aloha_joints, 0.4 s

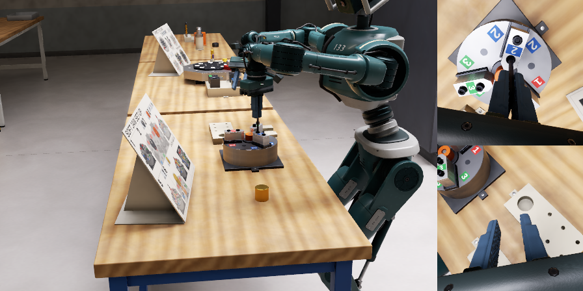R joints 103 91 -101 119 -66 60 -37, 402 -302 199, 31 55 -77, 86 -50 -1, 26. L joints 103 18 -97 106 101 -84 -149, 381 11 175, 0 0 -100, 83 56 0, 6. Torso joints 373. Base. Camera 672 1836 692, -8 -94 -32, -100 9 -2
[1.796, 0.318, -1.697, 1.852, 1.761, -1.464, -2.607, 0.05, 1.802, 1.595, -1.756, 2.082, -1.151, 1.046, -0.652, 0.24, 0.373, 0.000, 0.000, 0.000]

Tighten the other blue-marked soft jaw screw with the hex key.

[1.816, 0.320, -1.696, 1.852, 1.778, -1.461, -2.653, 0.00, 1.803, 1.595, -1.755, 2.081, -1.150, 1.048, -0.651, 0.24, 0.372, 0.000, 0.000, 0.000]
